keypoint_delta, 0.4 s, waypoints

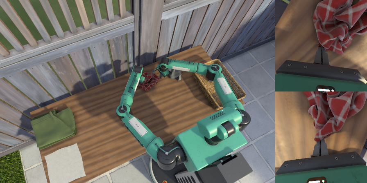R 220 1477 856, -1 100 -1, -59 0 80, 2. L 10 1476 784, 0 100 -1, 87 -1 -50, 2. Base. Camera 2326, 1 90 43, 100 -1 0

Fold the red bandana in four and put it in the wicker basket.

R504472496505500498500500505 L499472496505500499495500500 B500500500
